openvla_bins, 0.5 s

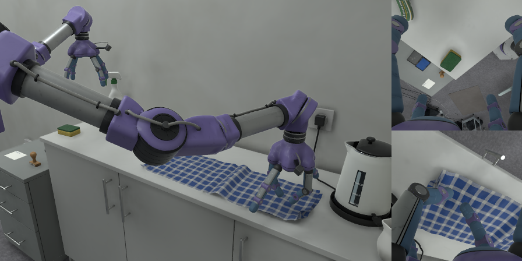R 270 192 939, 0 93 37, -61 -30 73, 24, tips 0 -22 179, 146 0 158, 0 22 179, -146 0 157. L -504 -236 1467, -1 93 37, 82 22 -53, 195, tips 0 110 179, 110 0 179, 0 -110 179, -110 0 179. Camera 600, 0 -93 -37

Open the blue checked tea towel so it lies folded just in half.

132 130 127 128 168 144 54 128 121 128 128 128 128 128 135 128 128 128 128 128 128 128 128 128 128 255 128 128 128 128 128 128 128 128 128 128 128 128
